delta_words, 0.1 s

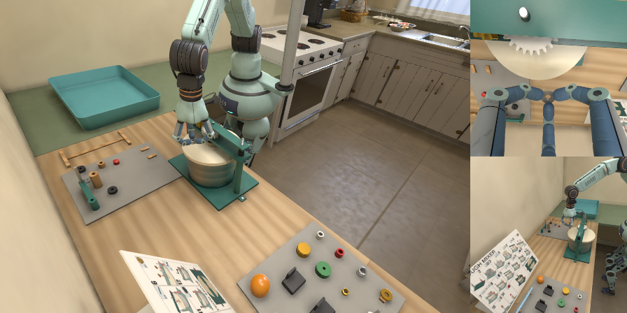R -97 446 586, -1 100 0, 28 0 -96, 18, tips 0 -18 132, 14 8 132, -14 8 133. Base. Camera 661, 5 64 76, 100 -7 0

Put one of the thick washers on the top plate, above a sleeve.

R right 48 up 38 near 8 cw 1 tipright 1 close 15t500504497i494496496m505497496 B500500500
